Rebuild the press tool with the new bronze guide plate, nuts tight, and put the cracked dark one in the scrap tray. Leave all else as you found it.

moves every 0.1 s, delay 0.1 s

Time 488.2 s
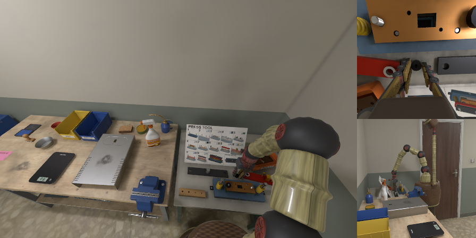C543 R603726348500600501400500510028e577567298

hold
hold
R500491499
R500483499
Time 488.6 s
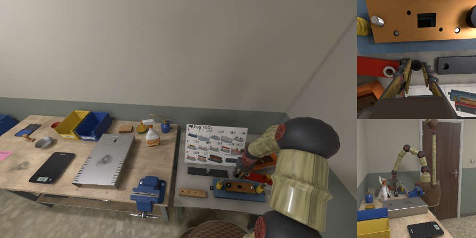C543 R603726348500600501400500510027e577567298

R499479499
R499482498
R499489499
hold
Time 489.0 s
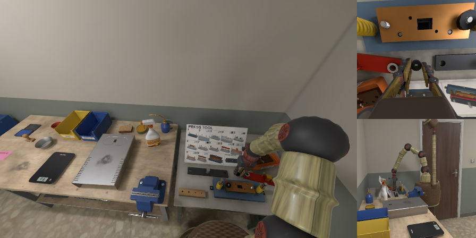C543 R603719348500600501400500510027e576563294

hold
hold
R501495496500480500500
R502491492500460500500
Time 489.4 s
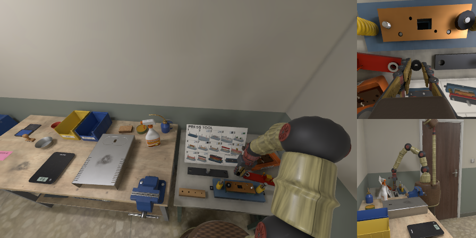C543 R603718348500600501400500510027e575563294

R503489491500452500500
R503490491500451500500
R503491491499451500500
R503490492499451500500
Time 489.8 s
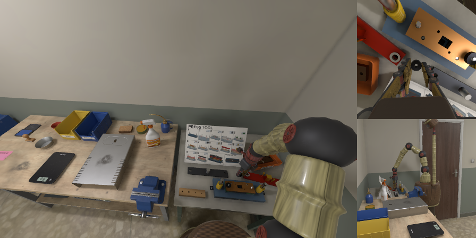C543 R604715345500600501415500447027e575560291

R502490492500451500500
R502490491500450500500
R503490491500450500500
R503490492500451500500
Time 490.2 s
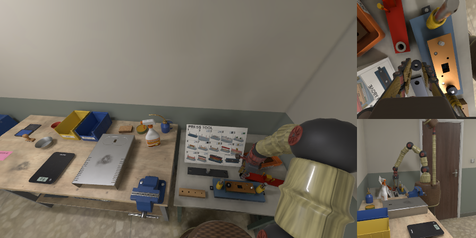C543 R605711342500600500472500404027e574558287

R502491491500451500500
R502491491499450500500
R503490491499450500500
R503490492500451500500
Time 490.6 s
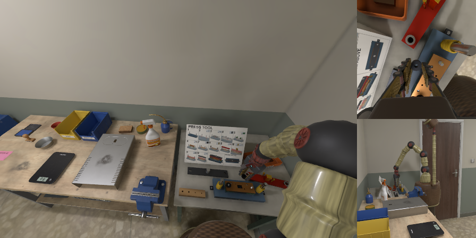C543 R606708338500600500544500410027e574556283

R503490492500451500500
R502490491500451500500
R502490491500451500500
R503491491500451500500
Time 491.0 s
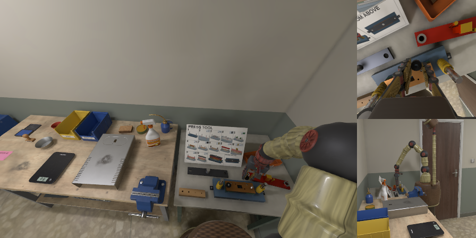C543 R608704335500600500593500463027e573553279

R503490492500450499500
R503490492500450499500
R502490492500451500500
R502491491499451500500
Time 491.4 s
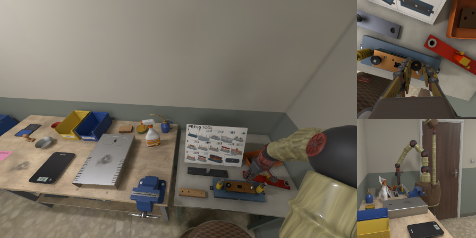C543 R609701332500600501594499535027e571551276

R503490491499450500500
R503490491500450500500
R503490491500451500500
R502491491500451500500
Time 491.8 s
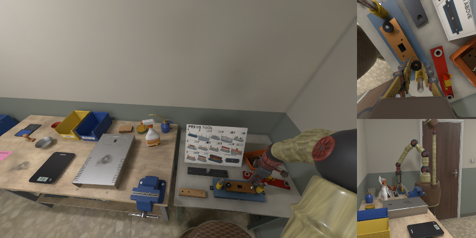C543 R611697329500600500546500589027e570549272

R502493492500451500500
R502496492500451500500
R502503492500454500500
R502511492500459500500
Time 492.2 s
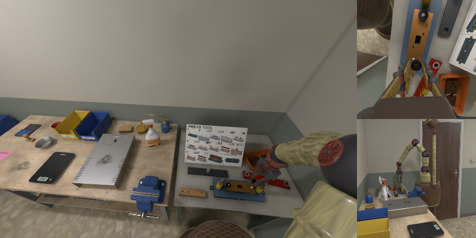C543 R612695326500600500475500597027e570548269

R501518495500473500500
R500519498500488500500
R500511499
hold
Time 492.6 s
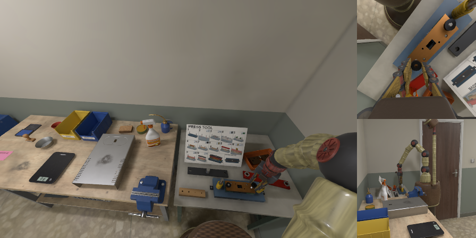C543 R613702324500600500438500578027e573551272

hold
R498498498
hold
hold
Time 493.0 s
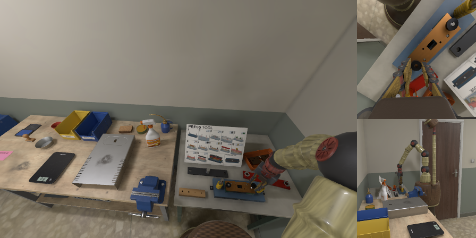C543 R613703324500600500438500578027e573551273

hold
R499499500
hold
hold
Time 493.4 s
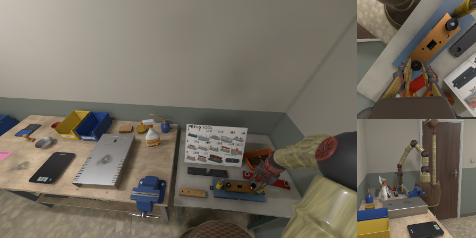C543 R613703324500600500438500578027e573551273

hold
R499504498500499499500
R499509498
R499511498
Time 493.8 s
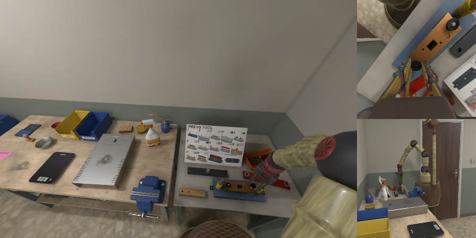C543 R613705324500600500437500578027e574552274

R500509498
hold
R499501498
hold
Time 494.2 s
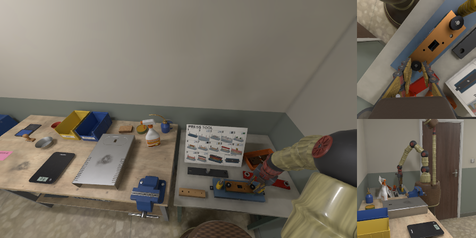C543 R613708323500600500437500578027e575553275

hold
R499501498500522500500
R499501498500545500500
R499501498501555500500
